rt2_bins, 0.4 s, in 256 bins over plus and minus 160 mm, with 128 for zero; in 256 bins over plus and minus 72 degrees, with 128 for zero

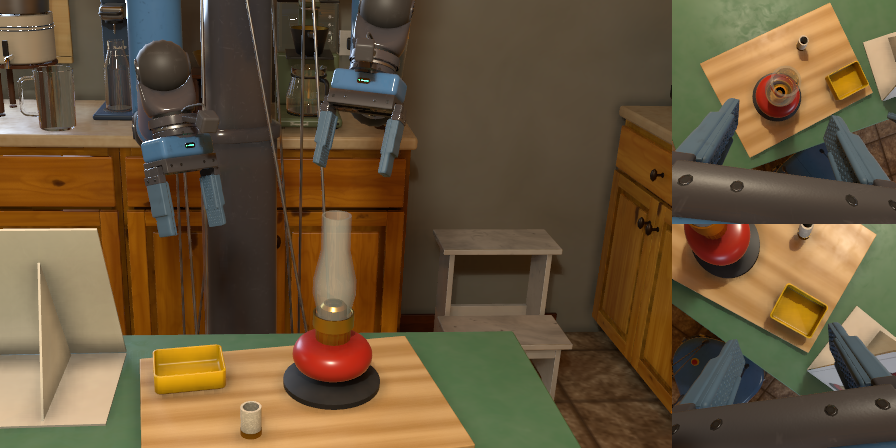R 464 -261 231, 35 7 -94, 46 -88 11, 84. L 569 -62 331, 30 -34 -89, -74 -67 0, 85. Base. Camera 1538 -542 643, -85 40 -35, 42 91 3

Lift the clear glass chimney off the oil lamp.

0 128 128 128 128 128 128 27 128 128 128 128 128 128 24 143 123 128
